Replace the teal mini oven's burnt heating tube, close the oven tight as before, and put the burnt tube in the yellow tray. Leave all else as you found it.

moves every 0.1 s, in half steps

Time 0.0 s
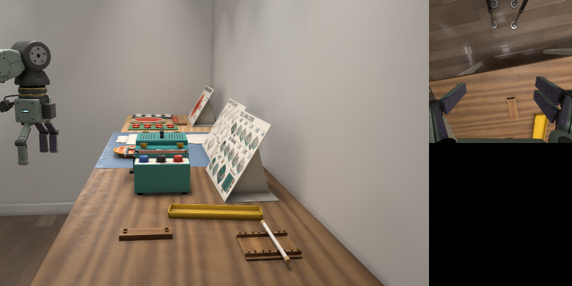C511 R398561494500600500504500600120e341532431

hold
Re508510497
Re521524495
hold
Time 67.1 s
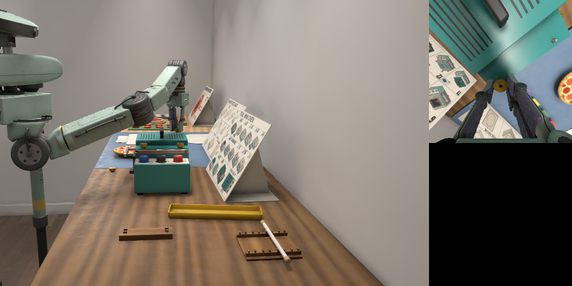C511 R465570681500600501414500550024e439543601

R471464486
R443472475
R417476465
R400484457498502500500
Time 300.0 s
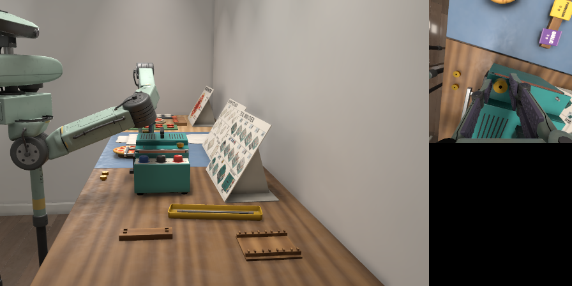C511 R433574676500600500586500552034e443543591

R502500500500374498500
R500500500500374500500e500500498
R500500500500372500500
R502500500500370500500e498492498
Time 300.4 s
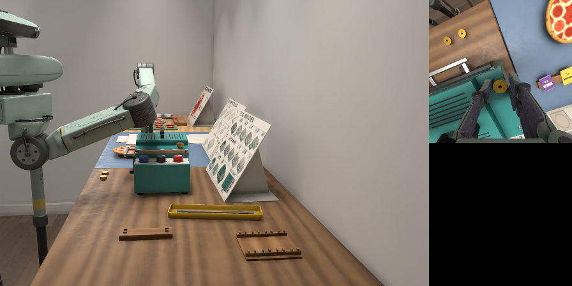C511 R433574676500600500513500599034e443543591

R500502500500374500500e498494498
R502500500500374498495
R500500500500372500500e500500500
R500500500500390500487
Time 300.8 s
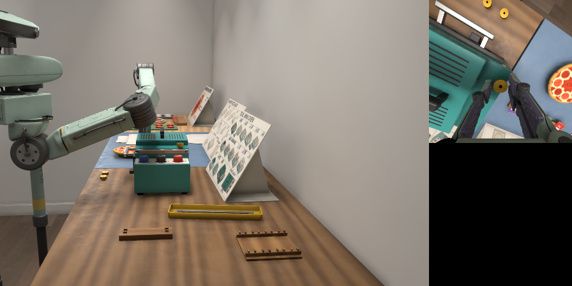C511 R433574676500600500431500572029e443543591

R500498500500472500500
R500500498500562500500
R500500500500614500500
R500500500500628500495e486460488
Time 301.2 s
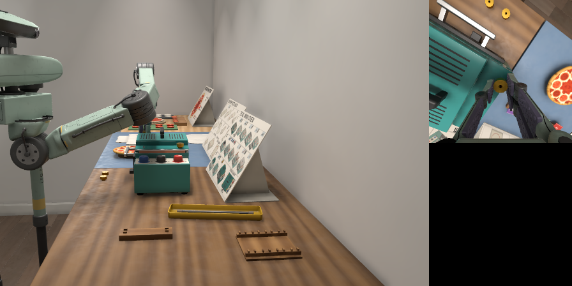C511 R433574676500600500446500584024e442540590

R500500500500630500500
R500500500500630500500
R500500500500628500500e493486497
R498500500500628500500
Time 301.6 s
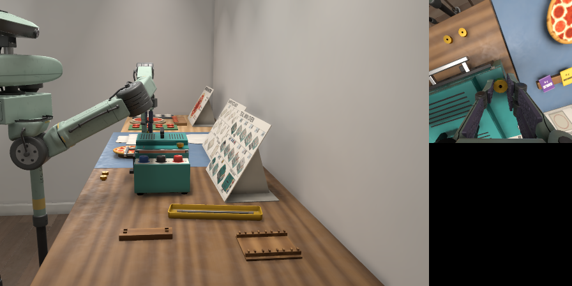C511 R433574676500600500534500594024e439533588

R498500500500626500500e502504502
R498500500500628500500
R498500502500628502500e504510501
R498500502500630500500e502506502
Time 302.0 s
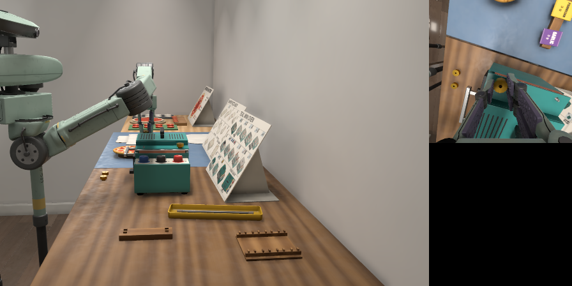C511 R433574676500600500594500533024e439533588

R500500502500628500500e505510503
R500500502502626500500e500500500
R500500502502626500500e500502500
R500500502502630500500e498498500
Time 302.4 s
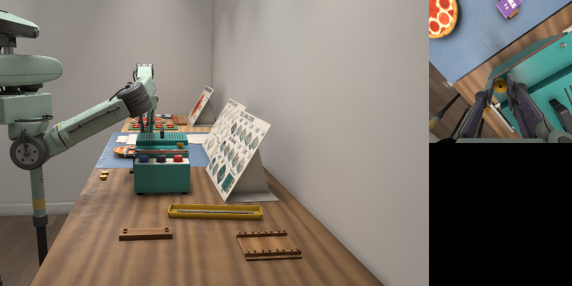C511 R433575676500600500585500447024e439534588

R500500502500628500500e500502502
R500500502502628500500e500498500
R502500502502626500500e502502500
R502500502502628500500e500498500
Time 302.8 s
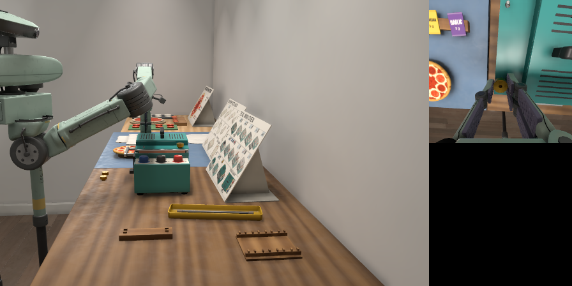C511 R433575676500600500511500401024e440534588

R502500502500626500500e500502500
R502500502500630500500
R502500502502628500500e489476494
R502500502502620500500e491478493
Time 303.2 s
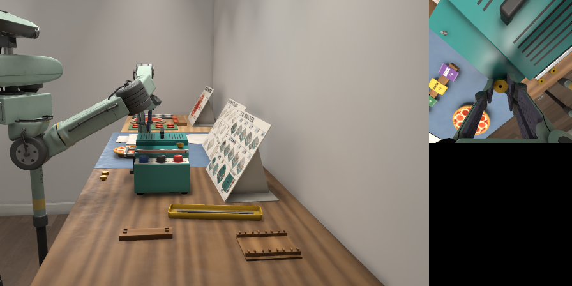C511 R433575676500600500430500429024e438531588

R502500500500578500500
R502500500500532500500
hold
hold
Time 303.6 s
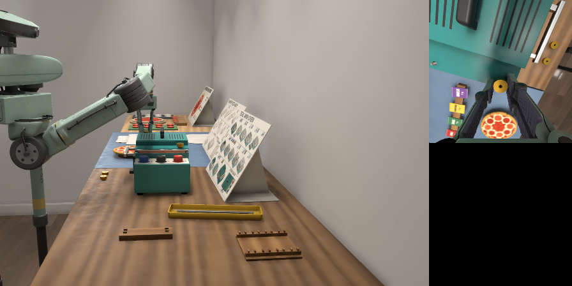C511 R433575676500600500409500458024e438530588

R502500500500450500510
R502498500500400500500e517536505
R502500500500374500500
R500500502500372500500
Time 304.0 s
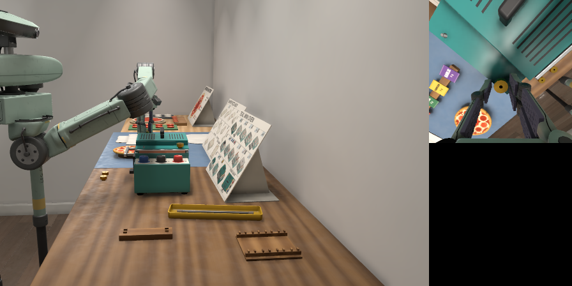C511 R433574676500600500445500416034e440535589

R498500500500372500500
R498500500500374500500
R500502500500374498500
R500500500500374500500e505518507
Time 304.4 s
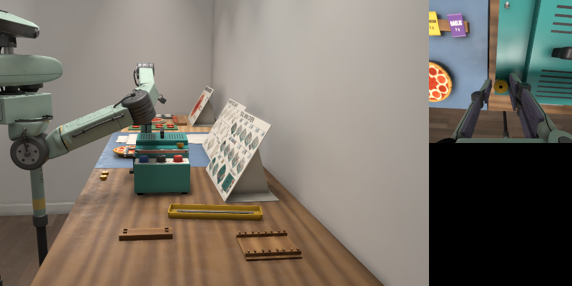C511 R433574676500600500531500405034e442541591

R500500500500374500500e502508502
R498500500500372500500
R498500500500372500500e500498498
R500500500500374500500
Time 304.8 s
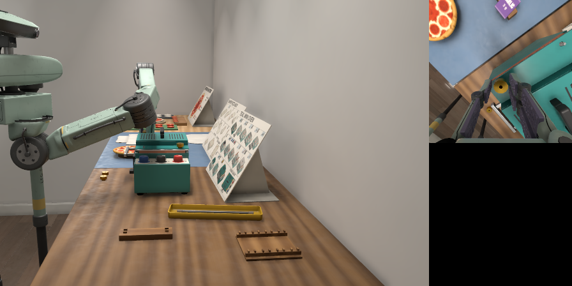C511 R433575676500600500593500465034e443543591

R502500498500372498500e497492496
R500502500500370500500e500498498
R500500500500372500500
R500498500500374500500e500498498
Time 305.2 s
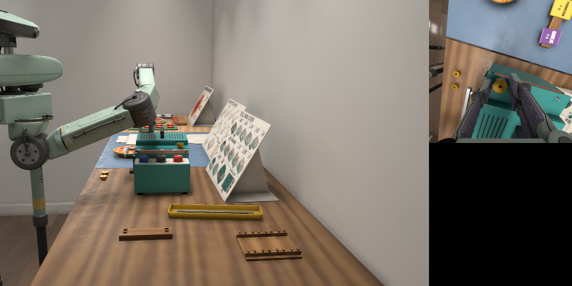C511 R433574676500600500586500552034e443543591

R500500500500374500500
R500498498500372500500e500498498
R500502500500370500500e500500500
R502500500500374498500e500498498
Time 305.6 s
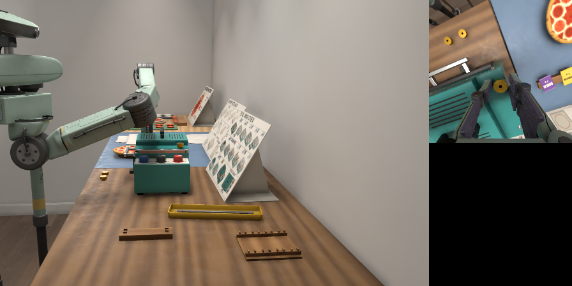C511 R433574676500600500513500599034e443543591

R500500500500374500500e498494500
R500500500500372500494
R502500500500372500500e500498498
R500500500500388500488e498494500
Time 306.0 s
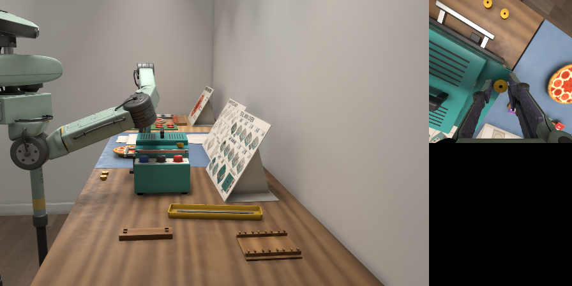C511 R433575676500600500431500572028e443543591

R500500500500472498500
R500500500500564500500
R500500500500616500500
R500500500500628500495
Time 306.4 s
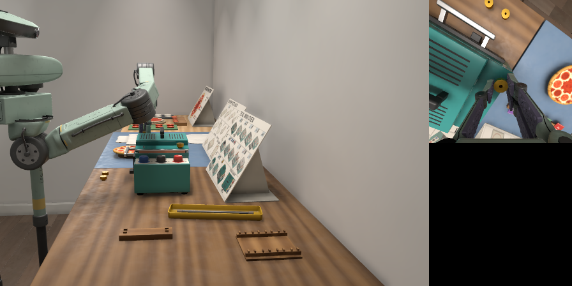C511 R433574676500600500448500585024e442539590

R500500500500626500500
R500500500500628500500
R500500500500626500500e495488497
R500500500500628500500e498496498
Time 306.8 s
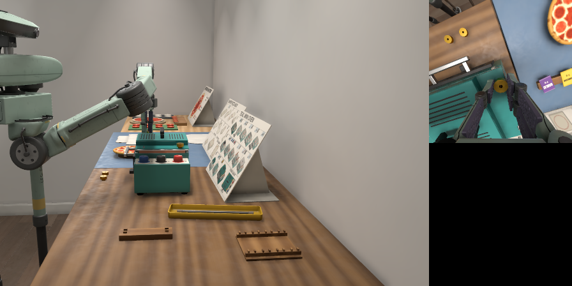C511 R433574676500600500533500594024e439533588

R500500502500628500500e502506502
R500500502500626500500e502506502
R500500502500628500500e501502504
R500500502500626500500e500502500
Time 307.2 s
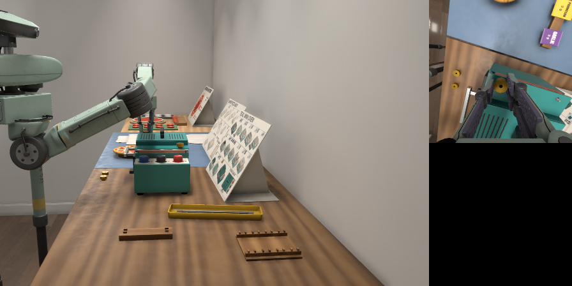C511 R433575676500600500595500533024e440534588

R500500502500626500500e500500500
R502500502500628500500e502504500
R502500502500630500500e500498500
R502500502500628500500e500502500
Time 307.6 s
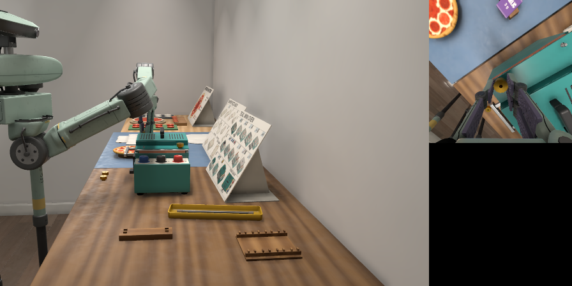C511 R433575676500600500585500447024e440534588

R502500502500628500500e500500498
R502500502500628500500e502504500
R502500500500628498500e500498498
R502500500500628498500e500502500
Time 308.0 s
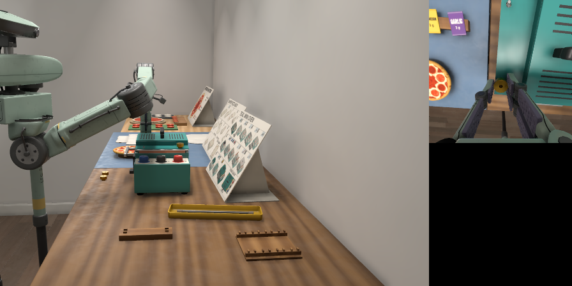C511 R433575676500600500511500401024e440534589

R502500500500626500500e500500498
R502500500500626500500
R502500500500630500500e495488495
R502500500500620500500e497494496
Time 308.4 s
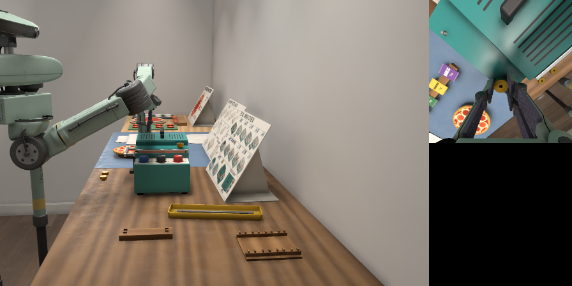C511 R433575676500600500429500429024e439532588

R502500500500576500500
R502500500500532500500
hold
hold
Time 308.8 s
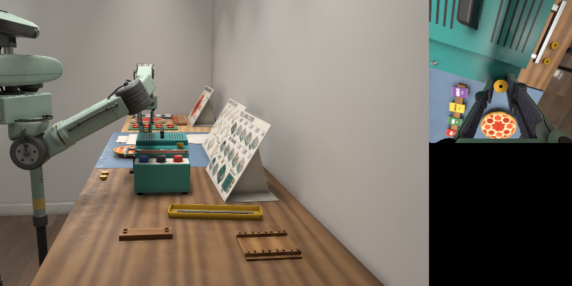C511 R433575676500600500410500457024e439532588

R500500498500452500510
R500500498500402498500
R500498498500372500500e516538512
R498500500500372500500
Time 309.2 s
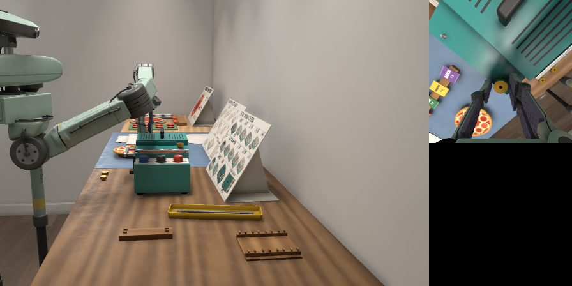C511 R433574676500600500445500417034e440536589

R500502502500370500500
R500500500500374498500
R500500500500372500500
R498500500500374500500e503508504
